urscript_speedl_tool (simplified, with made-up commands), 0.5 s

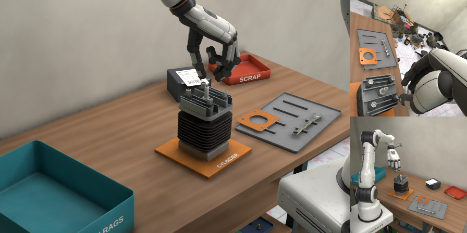R 106 631 1358, -1 100 0, 99 0 10, 18, tips 22 47 177, 33 86 178, 9 86 178, -14 57 94, -31 56 84. Base. Camera 904, 1 49 87, 100 -2 0

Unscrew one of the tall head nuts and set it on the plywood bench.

speedl(in_tool([-0.010, 0.000, 0.037, 0.00, -0.01, 0.56]), a=5)
rq_move(221)
set_thumb([0.000, 0.000, 0.000])
set_index([0.000, 0.000, 0.000])
set_middle([0.000, 0.000, 0.000])
set_ring([0.000, 0.000, 0.000])
set_little([0.000, 0.000, 0.000])
set_base([0.000, 0.000, 0.000])
